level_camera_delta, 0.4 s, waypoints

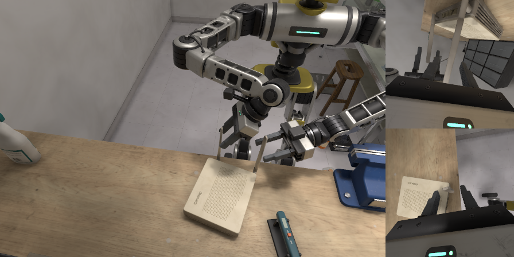R 86 555 460, -53 85 3, 6 0 100, 50. L 196 555 411, -96 22 -19, 19 0 -98, 50. Camera 675, -1 74 67, 100 2 0

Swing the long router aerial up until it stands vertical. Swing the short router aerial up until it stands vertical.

R466464501500500499500 L539487507500500500500
